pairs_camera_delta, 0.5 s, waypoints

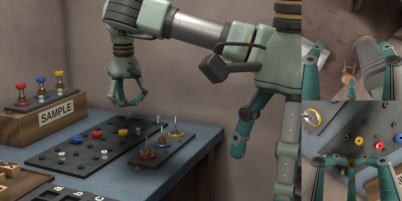R -72 15 1336, 2 96 28, -99 -2 16, 16, tips 0 -18 132, 13 8 132, -13 7 132. L 153 74 486, 3 96 28, -59 -21 78, 142, tips 0 82 147, 71 -41 147, -71 -41 147. Base. Camera 468, -2 -96 -28

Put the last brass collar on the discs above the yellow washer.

R: position x=+90 y=-3 z=-40 rotation rx=-0.8 ry=-24.0 rz=-7.2 grip=-15 thumb thumb_x=+0 thumb_y=+6 thumb_z=-3 index index_x=-8 index_y=-5 index_z=-5 middle middle_x=+8 middle_y=-4 middle_z=-5 | L: position x=+0 y=+0 z=+0 rotation rx=+0.1 ry=+0.0 rz=+0.1 | base forward=+0 left=+0 turn_left=+0.0
